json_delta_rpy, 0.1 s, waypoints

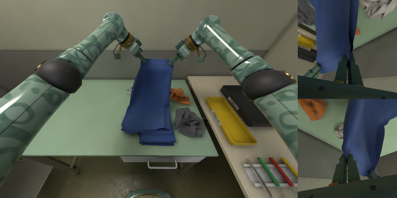R 688 -124 1126, 29 53 -79, -89 46 -1, 5. L 700 30 1135, 29 -54 -79, 88 47 0, 5. Base. Head 0 45. Camera 148 0 1378, 71 0 -71, 0 -100 0

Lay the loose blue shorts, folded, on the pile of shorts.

{"right": {"position": {"x": -0.7, "y": -2.0, "z": 0.4}, "rotation": {"roll": -0.3, "pitch": 0.0, "yaw": -0.1}, "grip": 0.03}, "left": {"position": {"x": 0.6, "y": 2.0, "z": -0.8}, "rotation": {"roll": 0.4, "pitch": -0.2, "yaw": 0.0}}, "base": {"forward": -0.2, "left": -0.3, "turn_left": 0.0}, "head": {"pan": 0.0, "tilt": -0.5}}
